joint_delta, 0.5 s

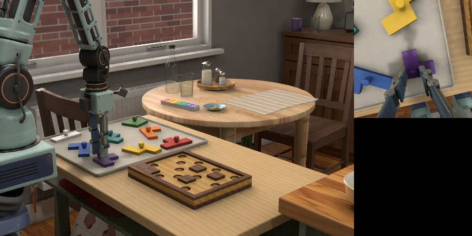R joints -8 19 7 139 -6 23 21, 334 81 46, 0 0 -100, 0 -100 0, 32. Torso joints 379. Base. Camera -434 -1195 578, 62 73 -29, 76 -65 -1

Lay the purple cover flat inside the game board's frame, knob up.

R499516497498498490503500 B500500500
